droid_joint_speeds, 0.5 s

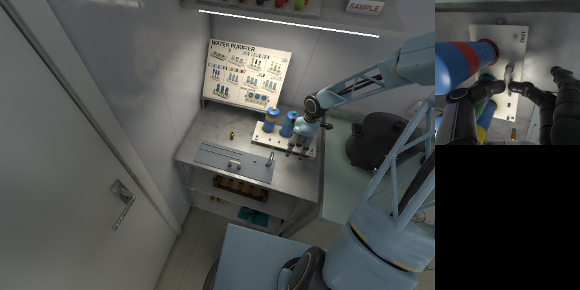R joints 23 39 29 115 -45 26 -137, 695 -6 905, 17 -2 -98, -98 7 -18, 4, tips 0 -16 159, 30 95 176, 0 11 161, -30 95 176. Torso joints 532. Base. Camera 11 222 1674, 57 15 -81, 25 -97 0

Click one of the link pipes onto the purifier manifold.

[-0.05, 0.00, -0.04, 0.01, -0.04, -0.02, 0.03, 1.00, 0.000, 0.000, 0.000, 0.000, 0.000, 0.000, 0.000, 0.000, 0.000, 0.000, 0.000, 0.000, 0.000, 0.000, 0.000, 0.000]
